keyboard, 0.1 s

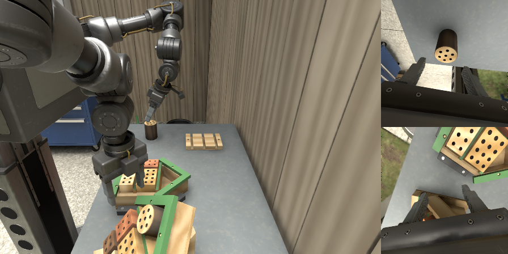R -149 410 422, 0 100 0, 68 0 73, 70. L -161 428 886, -41 91 5, -13 0 -99, 76. Base. Camera 1392, 1 48 88, 100 -1 0

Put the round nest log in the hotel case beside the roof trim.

L> f11
